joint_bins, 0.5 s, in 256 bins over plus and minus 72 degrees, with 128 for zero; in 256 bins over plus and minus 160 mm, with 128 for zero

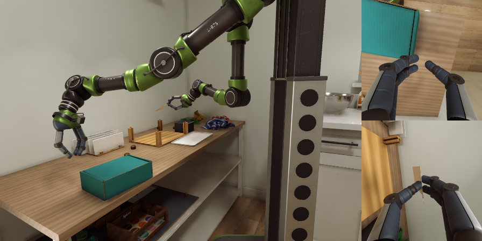R joints 58 -8 112 28 -76 -44, 460 -542 244, 96 -22 -18, 17 -5 98, 0, tips 0 -7 145, 12 6 146, -12 6 146. L joints -7 48 36 -41 -77 -108, 727 221 163, -11 6 -99, 48 88 0, 12, tips 0 15 146, 12 -14 147, -12 -14 146. Torso joints 701. Base. Camera 299 957 407, 6 -98 -18, -100 -5 -3

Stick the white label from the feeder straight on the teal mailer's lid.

95 132 140 108 119 163 1 128 128 128 128 128 128 128 128 128 128 128 128 128 128 128 26 128 128 128 128 128 128 128 128 128 128 128 128 128
